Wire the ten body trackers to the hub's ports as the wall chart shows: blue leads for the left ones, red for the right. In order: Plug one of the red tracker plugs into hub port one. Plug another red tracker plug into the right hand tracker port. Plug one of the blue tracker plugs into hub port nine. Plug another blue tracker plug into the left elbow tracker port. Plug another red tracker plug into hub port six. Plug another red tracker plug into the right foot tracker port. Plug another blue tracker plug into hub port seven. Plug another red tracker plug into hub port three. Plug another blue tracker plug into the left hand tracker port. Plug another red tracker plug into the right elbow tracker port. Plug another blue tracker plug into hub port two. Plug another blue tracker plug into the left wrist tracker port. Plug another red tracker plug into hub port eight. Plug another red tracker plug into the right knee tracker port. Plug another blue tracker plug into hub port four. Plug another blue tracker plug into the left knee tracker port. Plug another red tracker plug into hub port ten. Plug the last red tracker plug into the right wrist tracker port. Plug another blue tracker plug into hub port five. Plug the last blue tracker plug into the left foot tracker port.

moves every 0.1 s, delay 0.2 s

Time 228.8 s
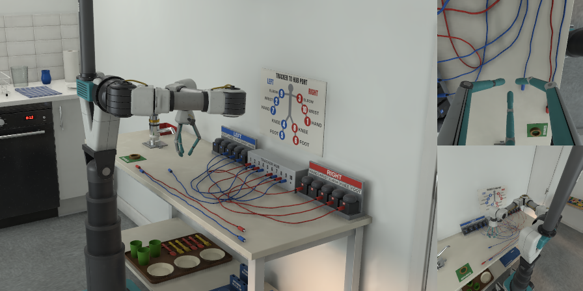C517 R459686841496599510400496501028t500480699i518510699m482511699e511610759

R480524505
R489514503
R494507501
hold
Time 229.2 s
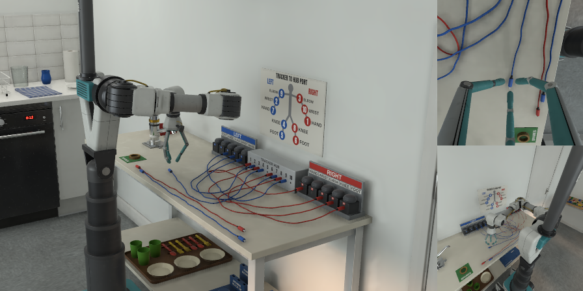C517 R449695843495600508400495497028t500480699i518510699m482511699e508616765

hold
hold
hold
hold
R498501501500495500500
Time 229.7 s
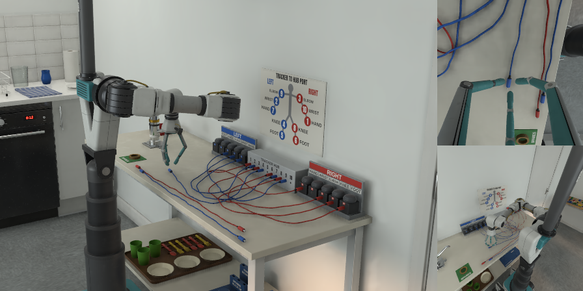C517 R449696843495600508400495497028t500480699i518510699m482511699e508616765

R498503502500489500500
R497506503500482500500
R497508504500477500500
R497512504500476500500
R497515504500478500500
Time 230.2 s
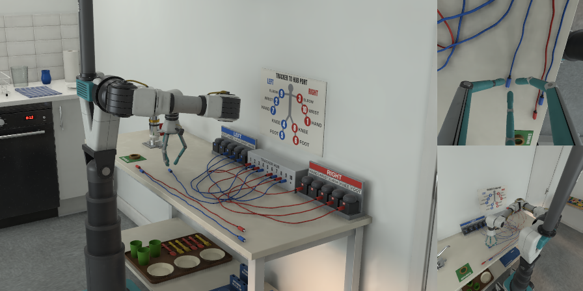C517 R448697844494600508401495484028t500480699i518510699m482511699e508617766

R497518503500485500500e498504504
R498518502
R499515500
R499512500t500502500i498499500m502498500
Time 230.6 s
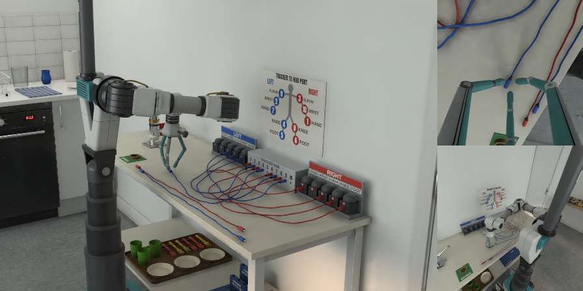C517 R448702845492600506407495463028t500480699i518510699m482511699e507618768

R499508500t500504500i496498500m504497500
R499507500
Rt500504500i497498500m504498500
R498506500i497498501m504498500
